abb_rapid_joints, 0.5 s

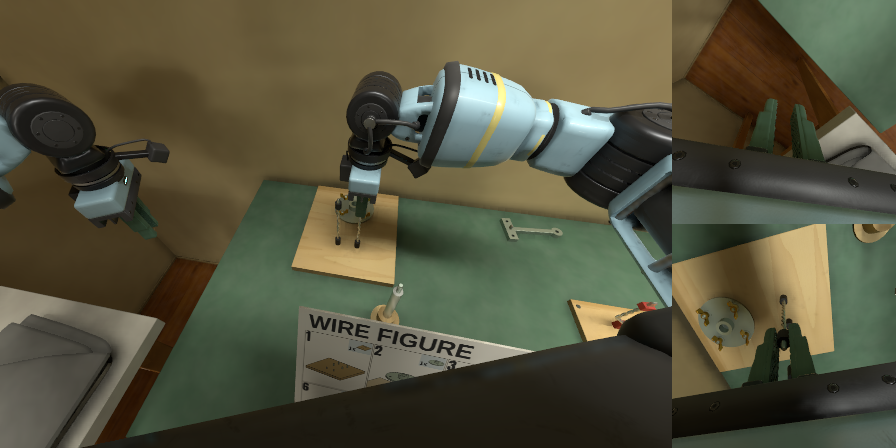R joints 116 30 -87 96 -93 91 -4, 528 -123 150, 0 1 -100, -94 35 1, 13. L joints 124 49 -95 97 93 -88 -33, 539 281 162, -1 0 -100, -99 -17 1, 17. Torso joints 369. Base. Head -10 52. Camera 202 -13 531, 61 -11 -79, -17 -98 0
T_ROB_R: MoveAbsJ [116.3,30.0,-86.7,95.7,-92.5,91.3,-3.8], vmax, fine, tool0;
T_ROB_R: g_MoveTo 12.6;
T_ROB_L: MoveAbsJ [124.1,49.3,-95.4,96.7,92.9,-88.1,-33.2], vmax, fine, tool0;
T_ROB_L: g_MoveTo 17.0;
Set_torso [368.7];
Set_base [0.0,0.0,0.0];
Set_head [-9.9,52.0];

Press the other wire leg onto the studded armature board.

T_ROB_R: MoveAbsJ [129.6,28.9,-104.0,95.7,-82.0,79.6,-4.3], vmax, fine, tool0;
T_ROB_R: g_MoveTo 0.0;
T_ROB_L: MoveAbsJ [124.3,49.4,-95.4,96.8,92.9,-88.2,-33.2], vmax, fine, tool0;
Set_torso [367.0];
